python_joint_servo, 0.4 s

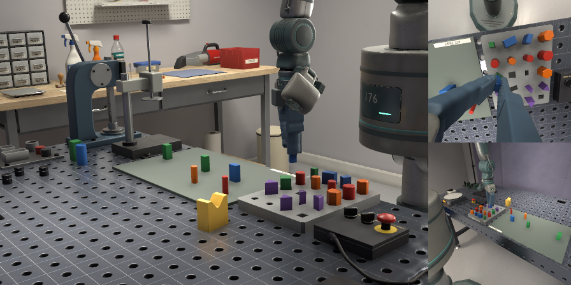R joints -10 48 118 5 13 18, 484 87 117, 1 2 -100, 21 98 2, 8. Torso joints 404. Base. Camera 1148 1090 425, -41 -88 -24, -90 43 -4
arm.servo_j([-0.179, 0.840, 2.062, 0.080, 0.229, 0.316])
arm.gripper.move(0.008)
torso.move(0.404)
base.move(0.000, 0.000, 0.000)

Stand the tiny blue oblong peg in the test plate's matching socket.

arm.servo_j([-0.312, 0.869, 2.010, 0.106, 0.252, 0.111])
arm.gripper.move(0.000)
